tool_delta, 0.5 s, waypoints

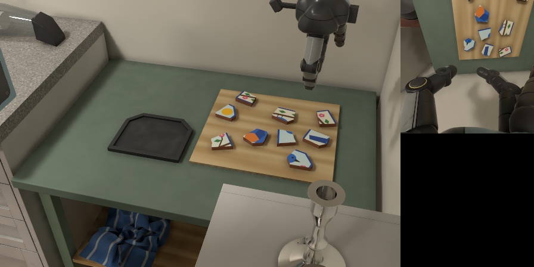R 223 532 845, 0 100 -1, 39 1 92, 39, tips 0 -32 176, 30 125 157, 0 30 178, -30 124 157. Camera 1587, -2 63 77, 100 3 0

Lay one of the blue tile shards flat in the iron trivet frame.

R501502623500500500501t500500500m500500500r500500500
